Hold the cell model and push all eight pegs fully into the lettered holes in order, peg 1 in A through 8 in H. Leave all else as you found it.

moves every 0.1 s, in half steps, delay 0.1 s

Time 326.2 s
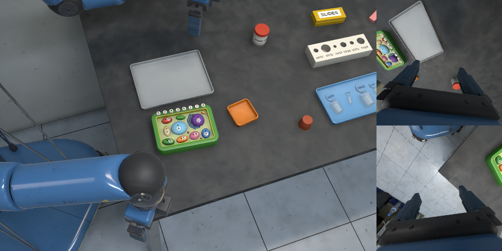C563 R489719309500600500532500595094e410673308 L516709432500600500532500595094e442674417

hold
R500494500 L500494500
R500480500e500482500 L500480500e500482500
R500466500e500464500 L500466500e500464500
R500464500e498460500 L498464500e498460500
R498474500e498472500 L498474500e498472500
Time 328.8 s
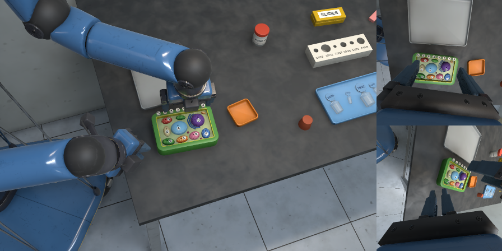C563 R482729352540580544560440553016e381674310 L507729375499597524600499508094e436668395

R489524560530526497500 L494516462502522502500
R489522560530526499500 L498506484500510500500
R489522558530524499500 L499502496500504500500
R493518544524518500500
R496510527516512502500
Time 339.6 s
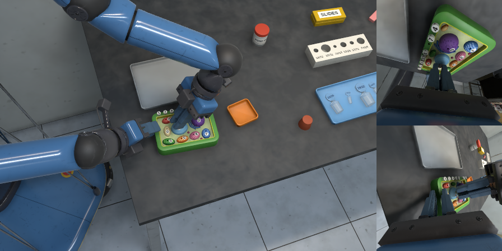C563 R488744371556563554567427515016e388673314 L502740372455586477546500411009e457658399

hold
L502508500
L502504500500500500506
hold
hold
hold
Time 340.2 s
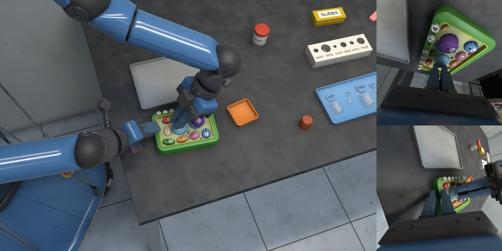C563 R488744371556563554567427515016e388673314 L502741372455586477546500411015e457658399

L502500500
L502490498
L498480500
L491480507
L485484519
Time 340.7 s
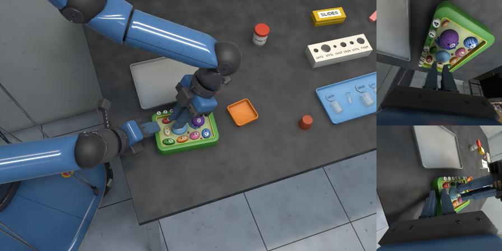C563 R488744371556563554567427515016e388673314 L501738372456587477546500411015e454660400

L472492531
L465500538
L472510531
L485518521
L493520509
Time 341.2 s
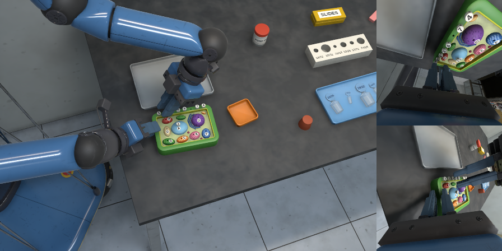C563 R488744371556563554567427515016e388673314 L494737380456587477546500411015e444666404

L498518502
L502516500502500500500
L504514499
L504510499
hold
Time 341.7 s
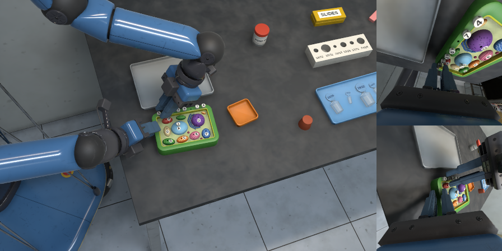C563 R488744371556563554567427515016e388673314 L493741380456587477546500411015e444666404

hold
L502502502500500500492
hold
hold
hold
hold
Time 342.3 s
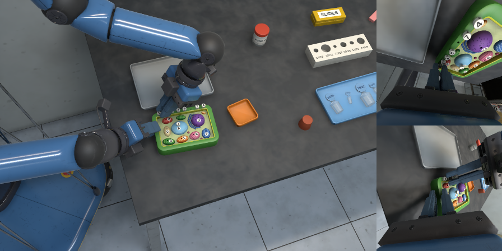C563 R488744371556563554567427515016e388673314 L493741381456587477546500411009e444666404

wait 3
L502498500
L502494500
L502490500
L502488500
L502490500
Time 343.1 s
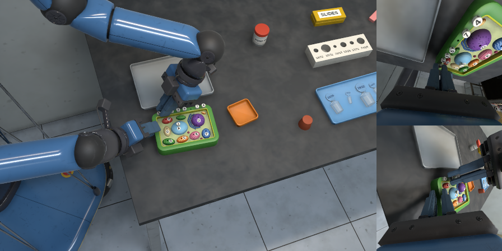C563 R488744371556563554567427515016e388673314 L493740381456587477546500411009e443666404

L502492500
hold
L502500500
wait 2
L502492500
L503482495
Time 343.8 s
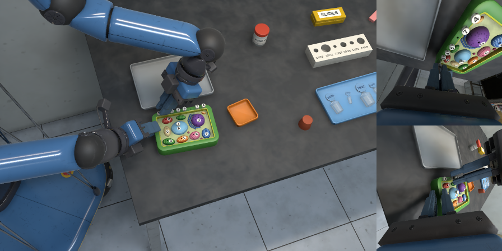C563 R488744371556563554567427515016e388673314 L493738381456587477546500411009e443667404

L505478481
L506482461
L510490434
L510500418
L508512432
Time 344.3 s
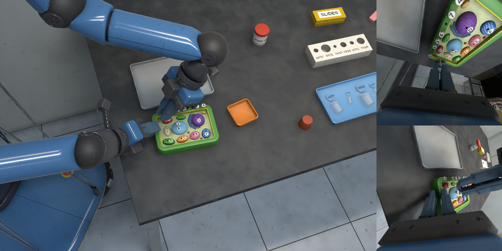C563 R488744371556563554567427515016e388673314 L494733369456587477546500411009e445665399

L507522456
L505520479
L503512495498500500500
L502510500
L504508501
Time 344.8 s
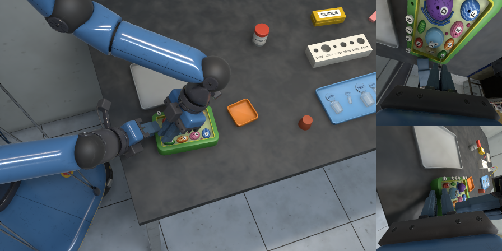C563 R488744371556563554567427515016e388673314 L495737361456587477546500411009e448663396

L504508499
L502510500
hold
hold
hold
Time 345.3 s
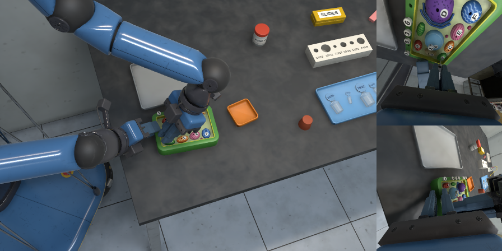C563 R488744371556563554567427515016e388673314 L495739361456587477546500411009e449663396

L502508500
L502514500
L502518500
L502520500
L502518500
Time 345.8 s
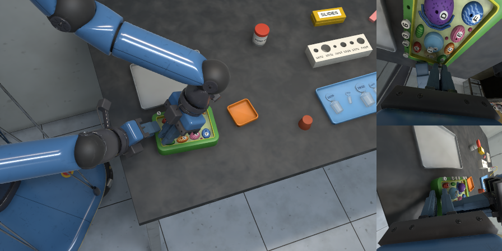C563 R488744371556563554567427515016e388673314 L495740361456587477546500411009e450662396

L502514500
hold
hold
L502508500
L502504500500500500506
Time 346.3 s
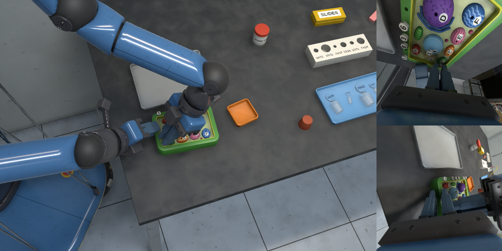C563 R488744371556563554567427515016e388673314 L495742361455586477546500411009e450661396

hold
hold
L502502500
L502498500
L502488500
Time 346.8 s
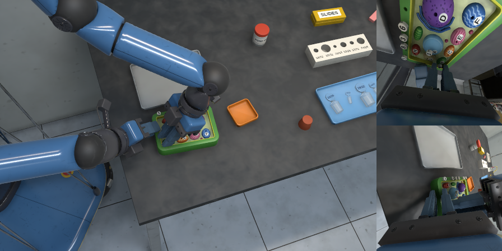C563 R488744371556563554567427515016e388673314 L495742361456587477546500411015e450662396

L504480501
L505480509503502495500
L509484519506506489500
L512492528507510483500
L516500538511512478500
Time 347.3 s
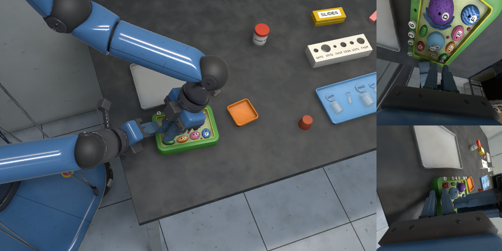C563 R488744371556563554567427515016e388673314 L495737363459589480544500410015e446664397

L517504542512514476500
L519504542510514474500
L519504542510514474500
L519506542510514474500
L520508539508514472500
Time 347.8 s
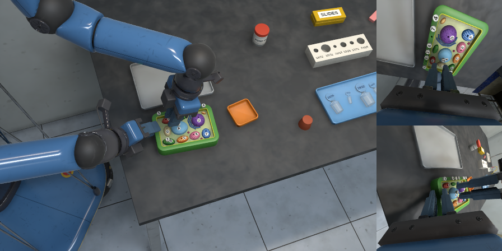C563 R488744371556563554567427515016e388673314 L499737374479598493533500405015e436669400

L518508538506514475500
L515508530505510481500
L511512519504506487500
L507516509
L502518502
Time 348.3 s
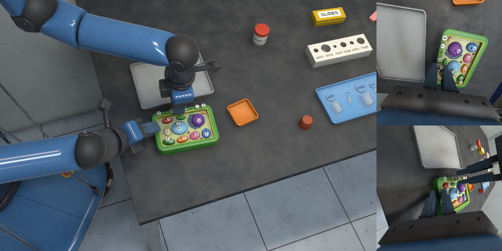C563 R488744371556563554567427515016e388673314 L503739383500600500522500402015e427672403

L502516500
L502514500
L502510500
hold
L502502500
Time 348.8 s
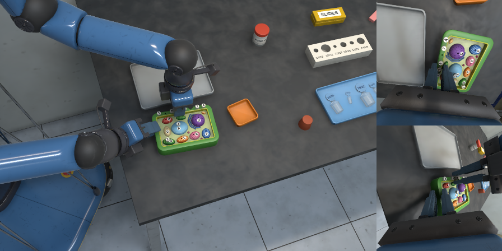C563 R488744371556563554567427515016e388673314 L503743383500600500522500402015e427672403

L502502500500500500493
hold
hold
hold
hold
L504500499500500500497
